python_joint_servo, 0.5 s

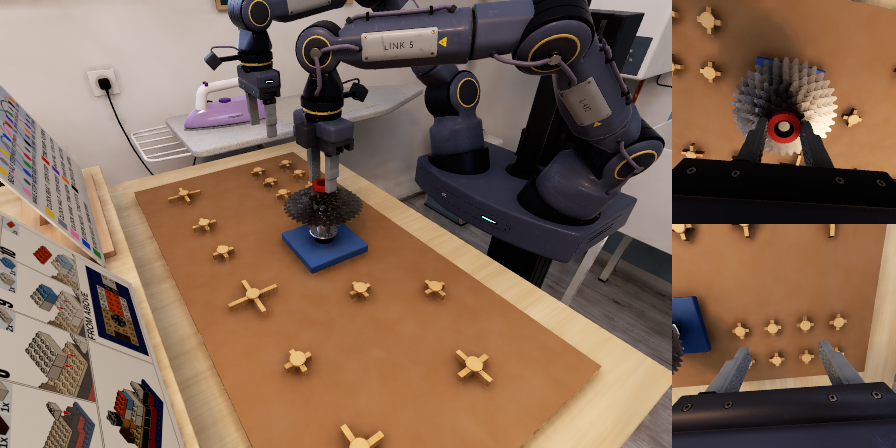R joints 7 34 7 66 -25 81 3, 556 -310 193, -1 -1 -100, 0 -100 1, 80. L joints -24 58 19 53 -32 84 -132, 556 -61 162, 1 -1 -100, -8 100 -1, 38. Torso joints 508. Base. Camera 879 460 482, -46 -68 -56, -83 56 0
right.servo_j([0.127, 0.588, 0.131, 1.148, -0.443, 1.422, 0.055])
right.gripper.move(0.080)
left.servo_j([-0.416, 1.015, 0.328, 0.922, -0.562, 1.459, -2.309])
left.gripper.move(0.038)
torso.move(0.508)
base.move(0.000, 0.000, 0.000)

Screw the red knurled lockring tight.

left.servo_j([-0.412, 1.014, 0.330, 0.930, -0.557, 1.451, -2.309])
left.gripper.move(0.048)
